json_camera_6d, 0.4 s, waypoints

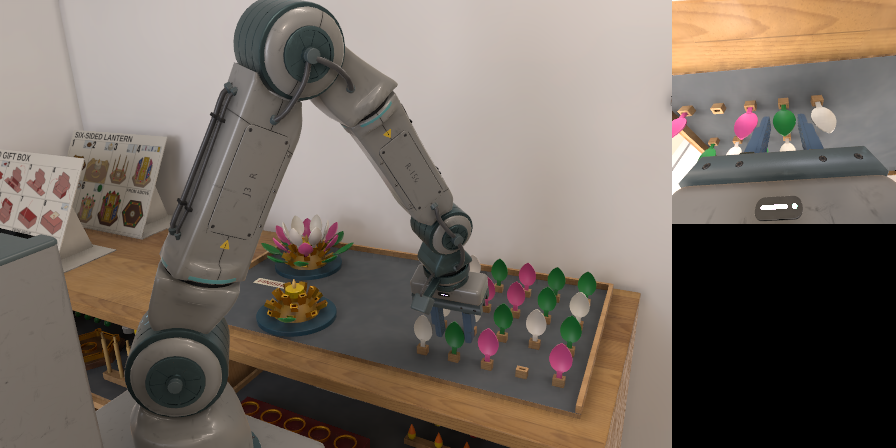R 197 177 976, 20 79 58, -87 -12 47, 38. Base. Camera 568, -5 -94 -33
{"arm": {"position": [0.197, 0.177, 0.976], "rotation": [-0.441, 0.601, -0.667, -0.874, -0.118, 0.472], "gripper": 0.038}, "base": [0.000, 0.000, 0.000]}

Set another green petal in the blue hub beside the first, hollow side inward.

{"arm": {"position": [0.198, 0.185, 0.982], "rotation": [-0.441, 0.601, -0.667, -0.874, -0.117, 0.472], "gripper": 0.036}, "base": [0.000, 0.000, 0.000]}
